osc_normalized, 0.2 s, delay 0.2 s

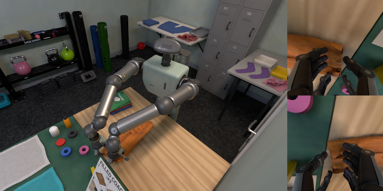R 667 -50 842, -17 12 -98, -98 -11 16, 40, tips 0 -30 145, 23 28 147, 0 28 147, -23 28 147. L 652 42 842, -15 -16 -97, 99 3 -16, 40, tips 0 30 145, 23 -28 147, 0 -28 146, -23 -28 146. Base. Camera 983 467 1824, -62 -43 -66, -60 80 3

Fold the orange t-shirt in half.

[-0.012, 0.005, -0.031, 0.000, 0.000, 0.000, 0.37, 0.000, 0.000, 0.000, 0.000, 0.000, 0.000, 0.000, 0.000, 0.000, 0.000, 0.000, 0.000, -0.001, 0.003, -0.031, 0.000, 0.000, 0.000, 0.37, 0.000, 0.000, 0.000, 0.000, 0.000, 0.000, 0.000, 0.000, 0.000, 0.000, 0.000, 0.000, 0.000, 0.000, 0.000]
